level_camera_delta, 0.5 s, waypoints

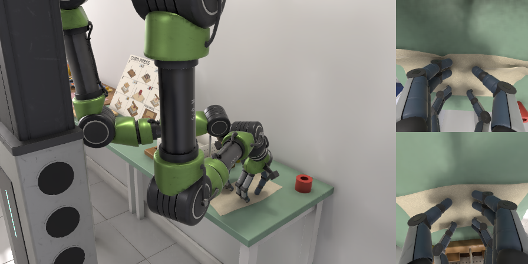R 173 612 966, -9 99 8, -80 -3 -60, 36, tips 0 -27 146, 12 26 147, -12 26 147. L 129 612 1027, 6 99 -11, 80 2 59, 36, tips 0 27 146, 12 -26 146, -12 -26 147. Base. Camera 631, 0 39 92, 100 -1 0

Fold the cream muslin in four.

R500501500500500500490t500505500i500495500m500495500 L499502500500500500490t500495500i500504501m500506500 B500500500
